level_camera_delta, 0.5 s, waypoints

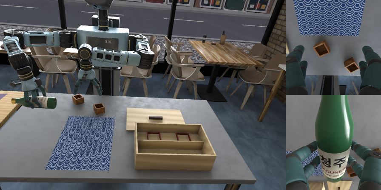R -480 571 841, 21 98 2, -6 0 100, 53, tips 19 -33 130, 19 36 131, -19 35 131, -19 -34 131. L -252 542 931, 0 100 0, -100 0 -6, 112, tips 19 66 131, 19 -66 131, -19 -66 131, -19 66 131. Base. Camera 704, 4 50 86, 100 -8 0

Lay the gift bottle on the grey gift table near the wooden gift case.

R501498501500500500486t500528491i500455482m500457482r500543482 L501500500500500500500 B499501501
